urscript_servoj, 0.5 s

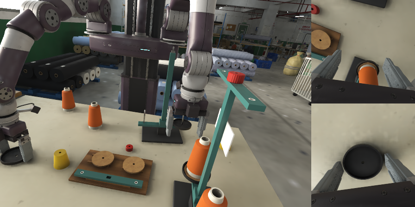R joints 10 87 11 47 0 35 -1, 548 -274 17, 0 0 -100, 16 99 0, 94. L joints 12 46 28 84 -1 21 0, 461 276 151, 0 1 -100, -20 98 1, 94. Torso joints 832. Base. Camera 946 213 460, -91 -8 -42, -13 99 10
servoj([0.1748, 1.5229, 0.1983, 0.8126, 0.0023, 0.6078, -0.0156]) # right
rq_move(0) # right
servoj([0.2121, 0.8046, 0.4896, 1.4731, -0.0139, 0.3715, 0.0042]) # left
rq_move(0) # left
set_torso([0.832])
set_base([0.000, 0.000, 0.0000])

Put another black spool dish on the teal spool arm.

servoj([0.1762, 1.5269, 0.2004, 0.8111, 0.0017, 0.5994, -0.0165]) # right
rq_move(109) # right
servoj([0.2120, 0.8053, 0.4892, 1.4724, -0.0142, 0.3723, 0.0045]) # left
set_base([0.000, 0.000, 0.0002])
